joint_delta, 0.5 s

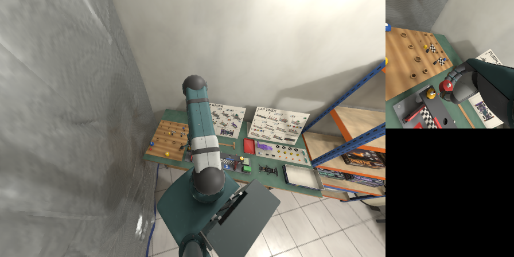R joints 32 59 134 -50 -1, 392 -189 173, 0 -1 -100, 86 -51 0, 26, tips 15 26 124, 23 68 125, 6 66 125. Torso joints 910. Base. Camera -4 125 1053, 45 -38 -81, -65 -76 0

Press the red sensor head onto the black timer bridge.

R615545537421494485t503527490i498485496m500487495 B500500500
